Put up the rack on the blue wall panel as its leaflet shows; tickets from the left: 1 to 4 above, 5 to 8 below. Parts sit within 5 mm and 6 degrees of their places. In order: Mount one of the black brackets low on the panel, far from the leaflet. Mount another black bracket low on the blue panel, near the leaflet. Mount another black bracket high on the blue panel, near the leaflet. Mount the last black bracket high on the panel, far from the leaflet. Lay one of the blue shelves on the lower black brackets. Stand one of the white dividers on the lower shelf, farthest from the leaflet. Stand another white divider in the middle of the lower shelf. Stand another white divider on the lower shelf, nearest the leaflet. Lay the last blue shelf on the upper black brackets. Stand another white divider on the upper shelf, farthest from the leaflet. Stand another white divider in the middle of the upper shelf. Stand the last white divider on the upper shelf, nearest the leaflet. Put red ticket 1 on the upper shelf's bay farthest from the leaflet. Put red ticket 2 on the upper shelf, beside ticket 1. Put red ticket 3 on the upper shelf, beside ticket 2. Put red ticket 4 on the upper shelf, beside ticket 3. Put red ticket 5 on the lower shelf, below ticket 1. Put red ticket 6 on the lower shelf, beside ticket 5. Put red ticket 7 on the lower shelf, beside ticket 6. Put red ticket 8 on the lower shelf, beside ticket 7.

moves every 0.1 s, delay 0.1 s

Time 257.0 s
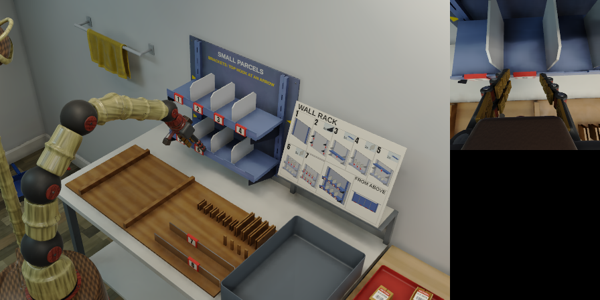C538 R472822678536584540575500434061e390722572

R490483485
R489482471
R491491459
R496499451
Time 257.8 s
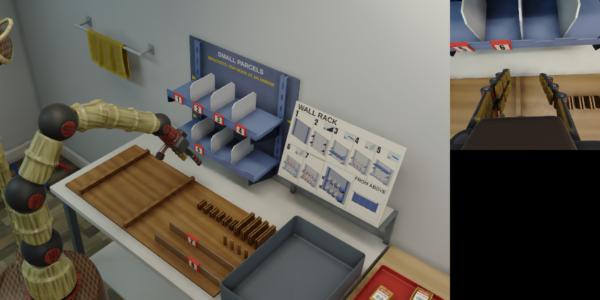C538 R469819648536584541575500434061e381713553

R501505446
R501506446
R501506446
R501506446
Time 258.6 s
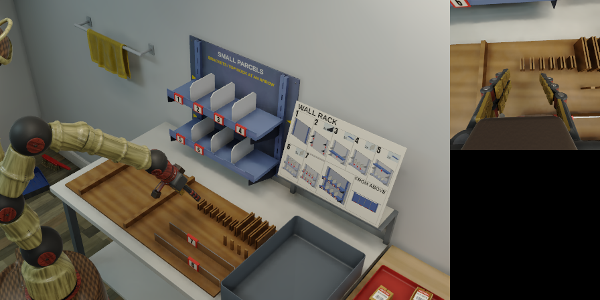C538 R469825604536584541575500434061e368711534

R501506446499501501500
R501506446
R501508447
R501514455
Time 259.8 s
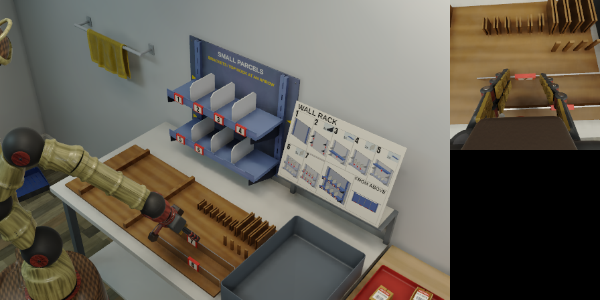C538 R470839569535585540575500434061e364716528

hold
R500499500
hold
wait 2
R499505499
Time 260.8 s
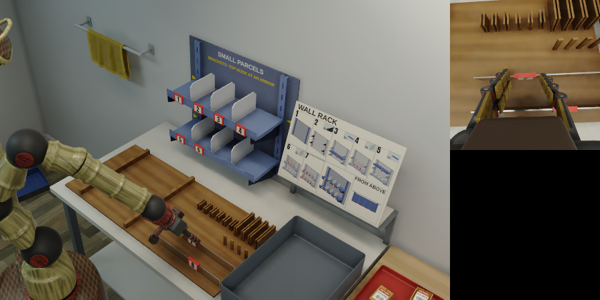C538 R470843569535585540575500434061e367718529

R498504500
hold
hold
R500498499
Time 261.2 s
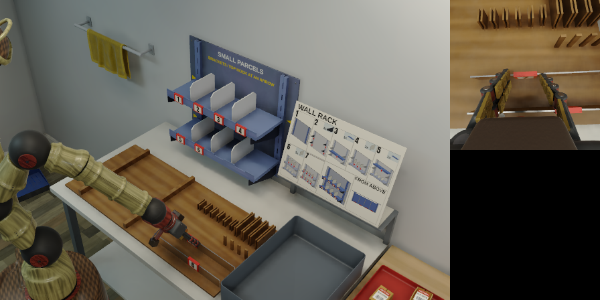C538 R470845569535585540575500434061e368719529

R500498499499500500477
hold
hold
hold
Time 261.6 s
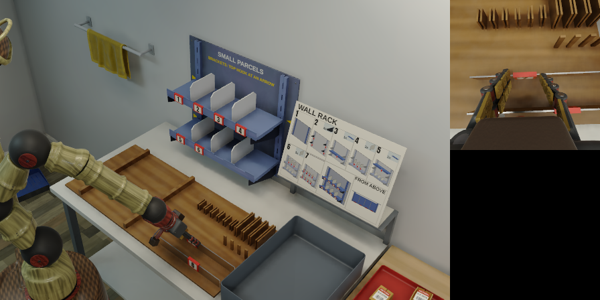C538 R470845569535585539575499434061e368719529

R499499499
hold
hold
hold
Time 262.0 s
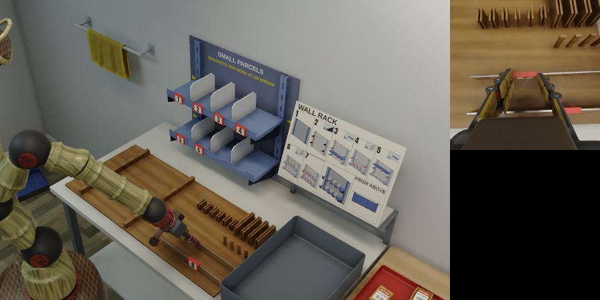C538 R470845569535585539575499434049e368719529

hold
hold
R499488499
R499475499
R500464499
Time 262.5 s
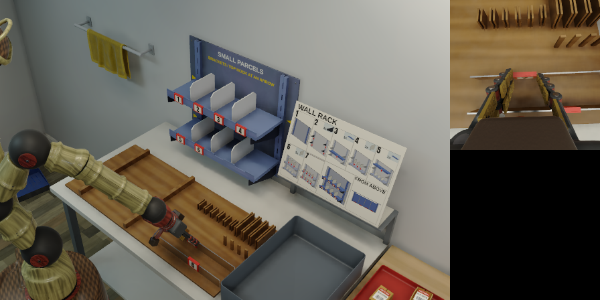C538 R470844569535585539575499434049e367718529

R500461502
R502464513
R504470525
R507480539501500500500
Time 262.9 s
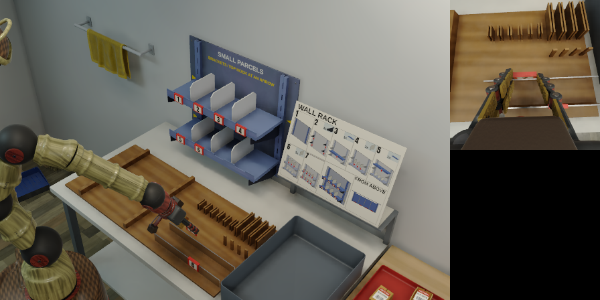C538 R470829571536585539575499434049e360713528

R508487548
R508491552
R507491552
R507491552
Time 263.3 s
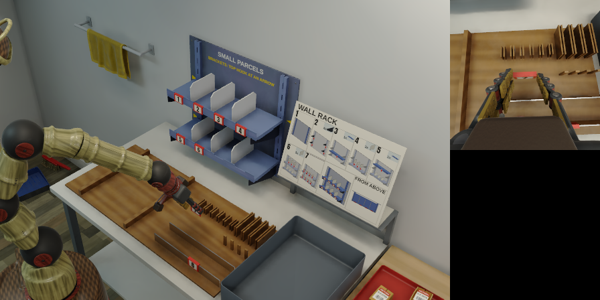C538 R474823590536585538575499433049e366711530

R508491552
R508491552
R508491552
R508491552
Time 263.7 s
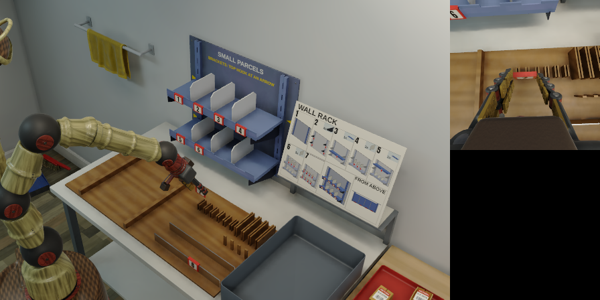C538 R477820612535585539575499433049e375711538

R508491552
R508491552
R509492550
R510494543
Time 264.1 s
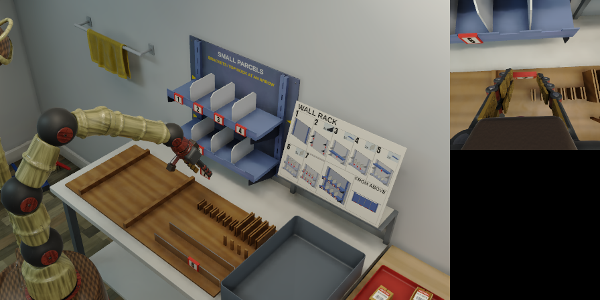C538 R481817635536585539575499433049e383713548

R512495536
R514496528
R516498523
R516499519
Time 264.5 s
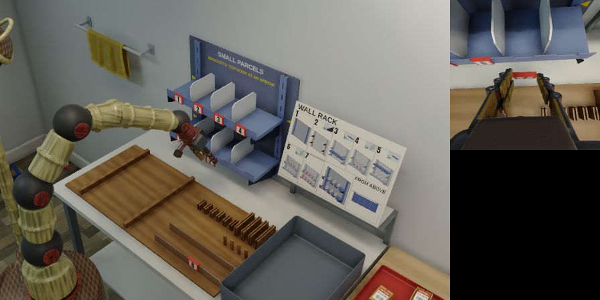C538 R486816651535585539575499434049e390717558

R513500515
R507499508
hold
hold
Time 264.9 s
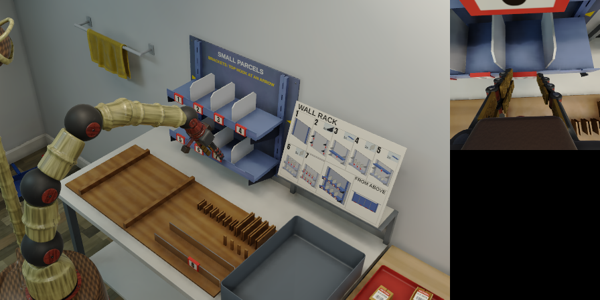C538 R492817658535585539575500434049e395720563

hold
hold
hold
R502501501
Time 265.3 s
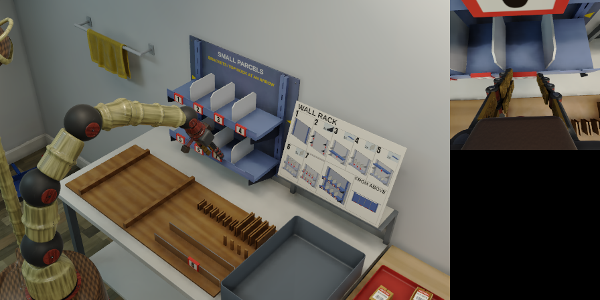C538 R491816658536585540575500434049e395720563

R504504503
R504506503
R502507502
R500507500
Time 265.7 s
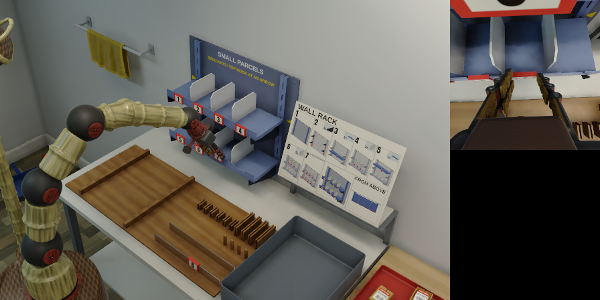C538 R493819659536585540575500434049e397721565

R499507499
R499504498
hold
hold
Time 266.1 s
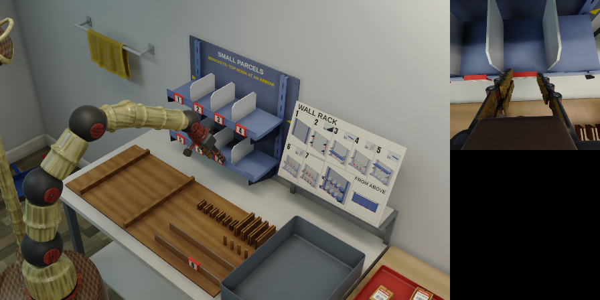C538 R493822660536584540575500434049e398722566

hold
hold
R500499499500500500512
hold
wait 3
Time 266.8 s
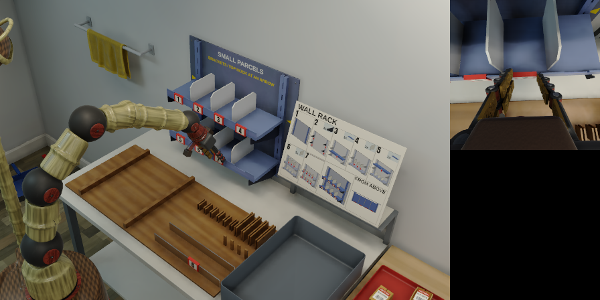C538 R493822660536584540575500434051e398722566

hold
hold
hold
R494490493
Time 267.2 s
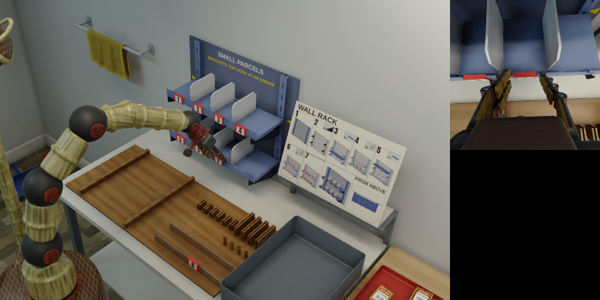C538 R493822660536585540575500434061e398722566

R489483485
R487482472
R487489460
R490498452
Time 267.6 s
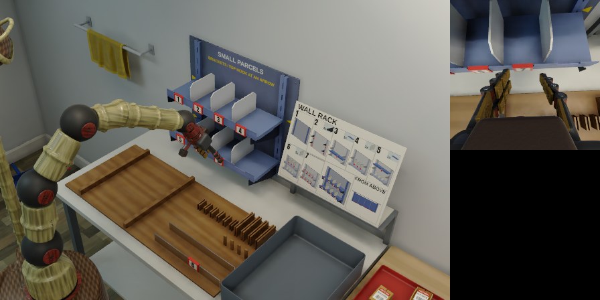C538 R489817652536584540575500434061e393719560

R492503449
R492506447
R492505447
R492505447
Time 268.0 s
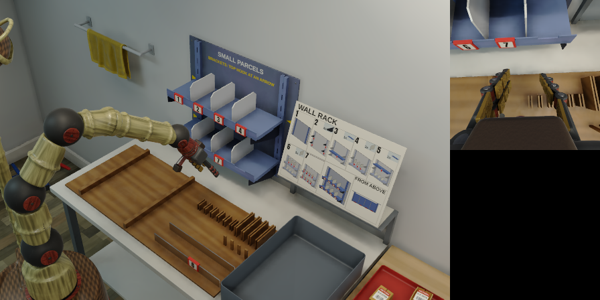C538 R485819631536584540575500434061e386714549

R493505447
R493506446
R492506446
R492505447
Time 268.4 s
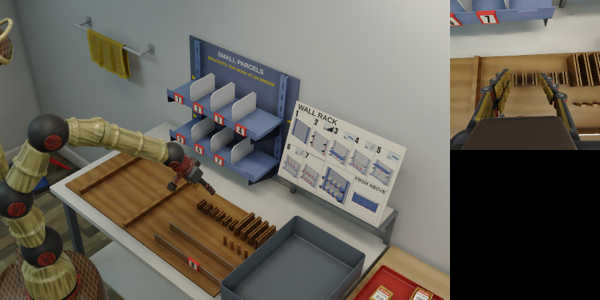C538 R482822609536584541575500434061e378712539

R492505447
R493506447
R493506447
R493506447
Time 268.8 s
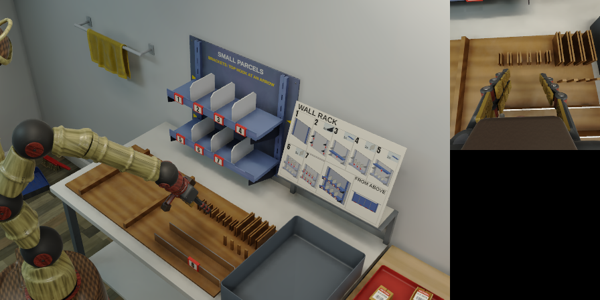C538 R479825587536584541575500434061e370712532

R492506446
R492506446
R492506447
R493505447
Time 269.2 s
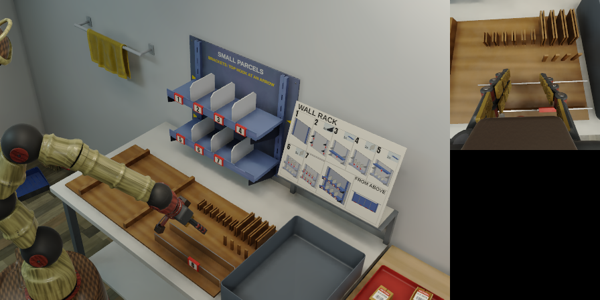C538 R476828565536584541575500434061e364713528

R493507449
R494512456
R495519466
R497521480
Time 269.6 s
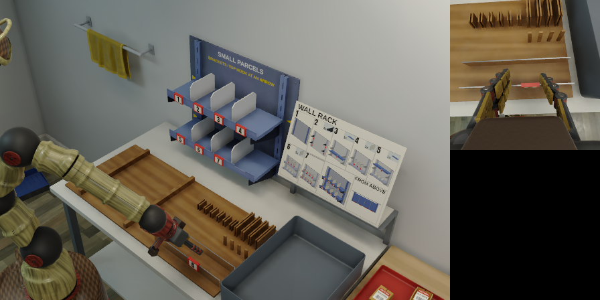C538 R473832545536584540575500434061e362715527

R498519491
R499511497
R499503499499500500500
hold
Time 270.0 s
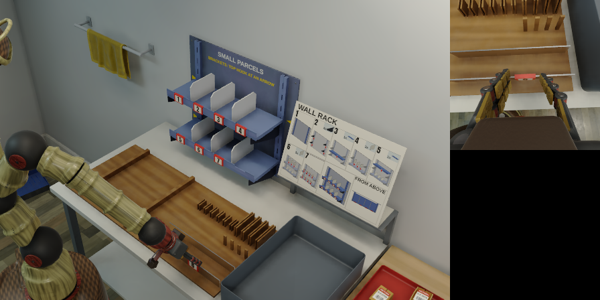C538 R473839541535585540575500434061e366717526

hold
R500505500
R500511500
R499512500
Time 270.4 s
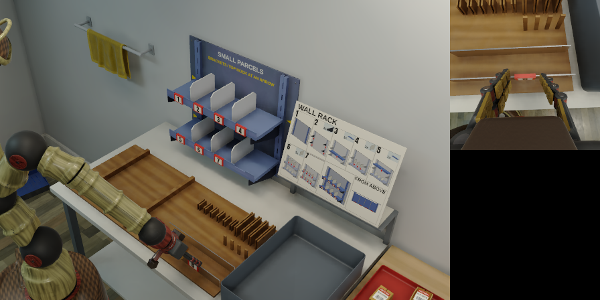C538 R473841542535585539575499434061e367717526

R499509499
R499506499
R499504499
hold
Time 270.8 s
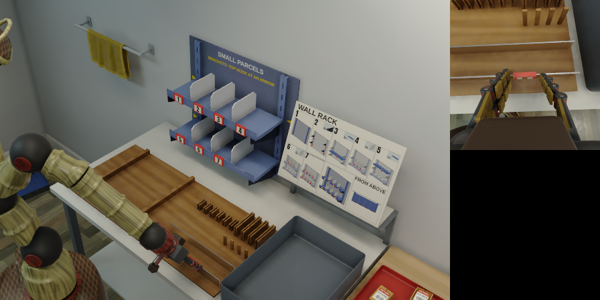C538 R473845541535585539575499434061e370719525

hold
R499499500500500500477
hold
hold
hold
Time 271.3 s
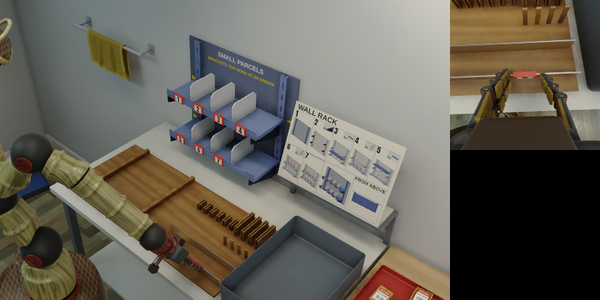C538 R473845541535585539575499434061e370719525

hold
hold
hold
hold
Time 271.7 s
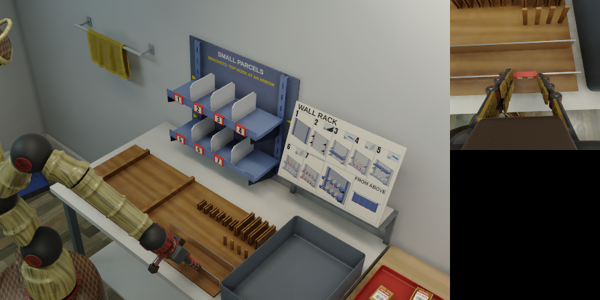C538 R473845541535585539575499434049e370719525

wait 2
R499487500
R499474500
R499463500
R500461502
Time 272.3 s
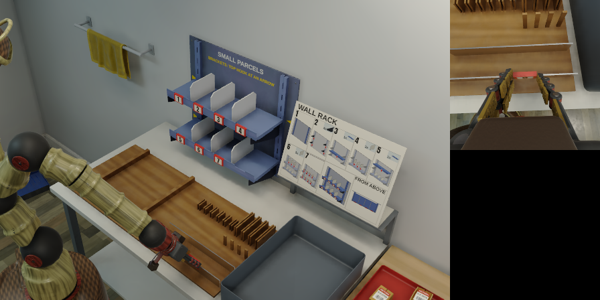C538 R473840541535585539575499434049e367717526

R505464513
R510471526
R514481539
R516489547
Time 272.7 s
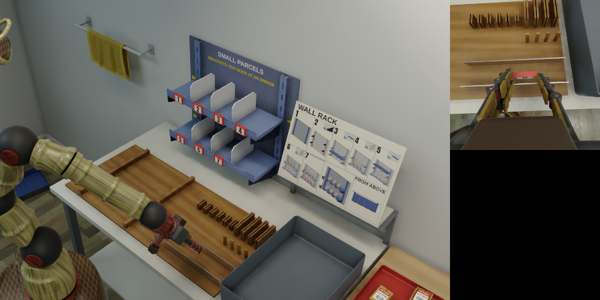C538 R475826547535585539575499434049e362714527

R517493551
R517493551
R516492551
R517492551
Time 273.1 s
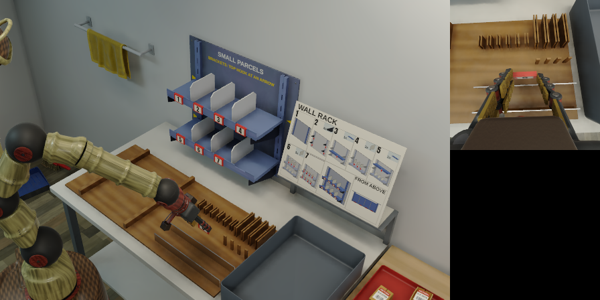C538 R482823568535586538575499434049e368713529

R517493551
R517493551
R517492551502500499500
R517492550
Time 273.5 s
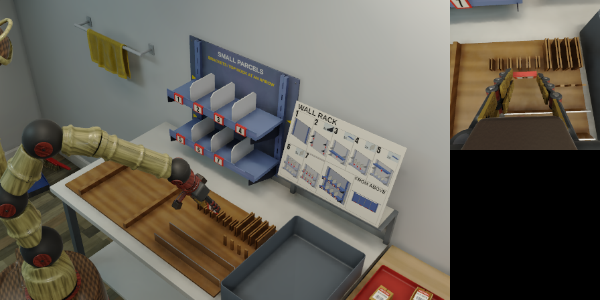C538 R489821590535585539575499434049e378713534

R517493550
R518493551
R518493551
R518492549
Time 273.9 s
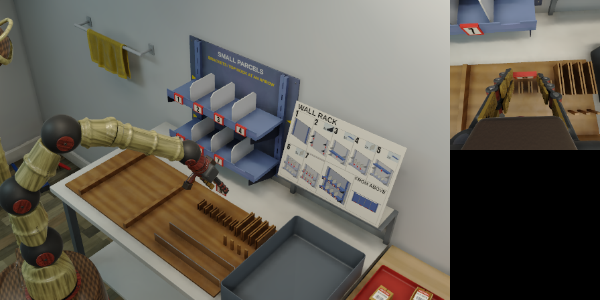C538 R497818611535585539575499434049e388715542

R517494542
R517496534
R517498527
R517498523
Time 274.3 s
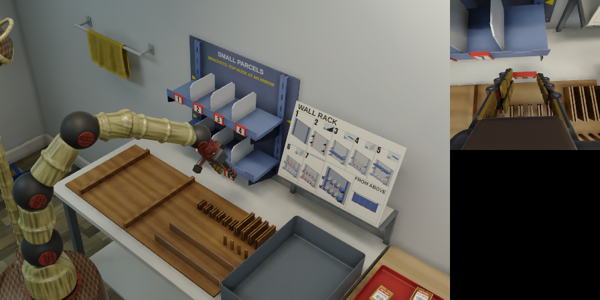C538 R505816630535585539575500434049e397719552

R516499519501500499500
R514499515
R508499508
hold
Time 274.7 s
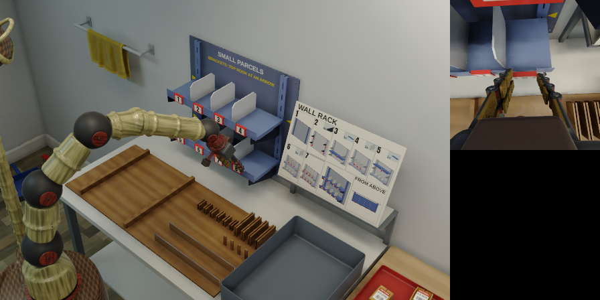C538 R511817639536585540575499434049e404723558

R499498499
hold
R500499499
R502501501
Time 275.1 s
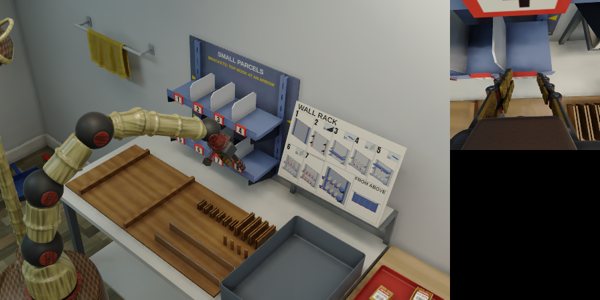C538 R512817640536584540575499434049e404723558

R503503502
R503506502
R501507501
R500507499
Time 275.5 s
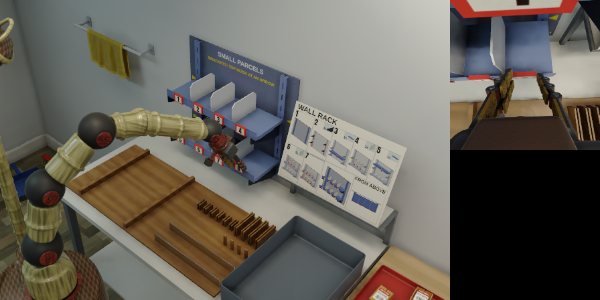C538 R513819641536584540575499434049e406724559

R499506498
R499504498
hold
hold
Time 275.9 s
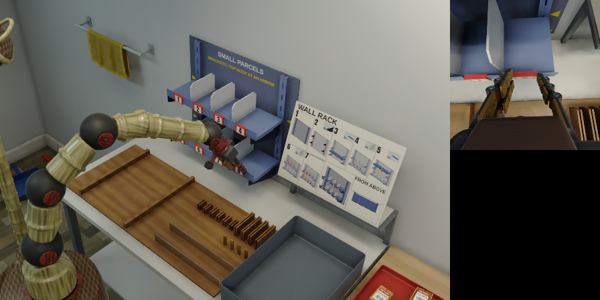C538 R513822641536584540575499434049e406725560

R500498499500500500512
hold
hold
hold
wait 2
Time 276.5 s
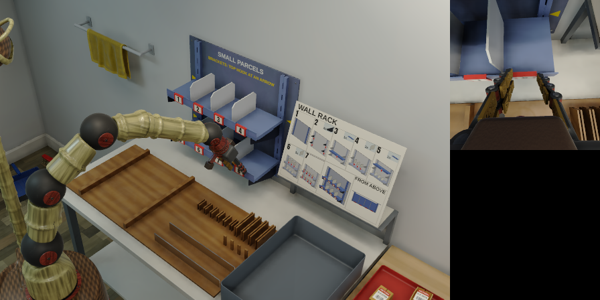C538 R514822641536584540575499434051e407725560

hold
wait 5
R499498498
hold
hold
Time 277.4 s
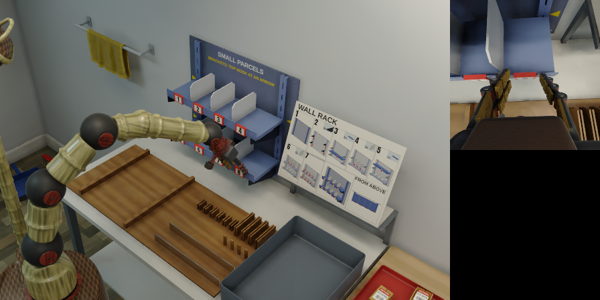C538 R514822641536584540575499434061e407725560

hold
R494491493
R488483487500500500540
R476476483500500500540
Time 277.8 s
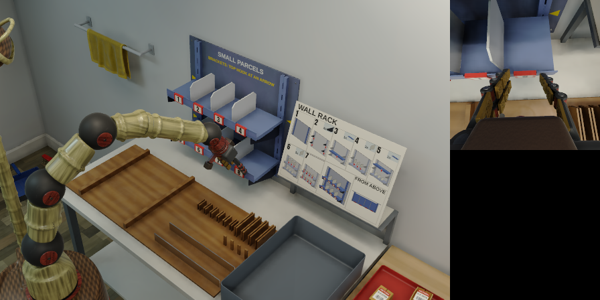C538 R512820640536584540575499434061e406724559

R466476483500500500540
R458478485500500500540
R454481487500500500540
R452483488500500501540
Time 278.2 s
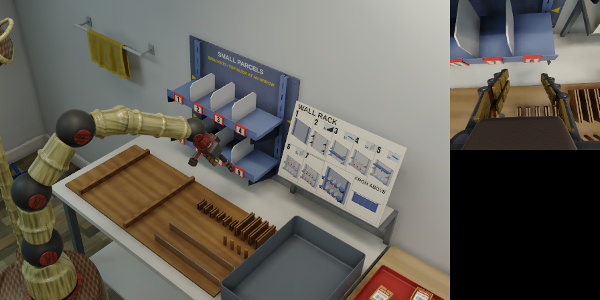C538 R497811633537584540575499434071e393717551

R452483488500500501540
R453482487499499501540
R452482487499499501540
R452482488
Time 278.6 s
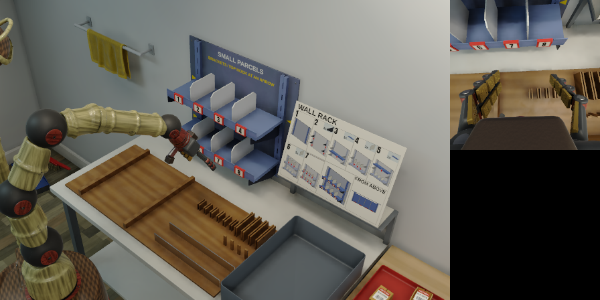C538 R478805629537584540575499434105e376710542

R452482488500500501500
R452482487
R452483487
R454483488
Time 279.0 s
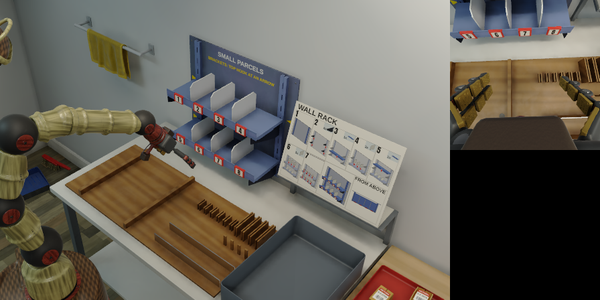C538 R457798624537584541575499434132e360707530

R457484489
R466487491
R476491494
R488495497
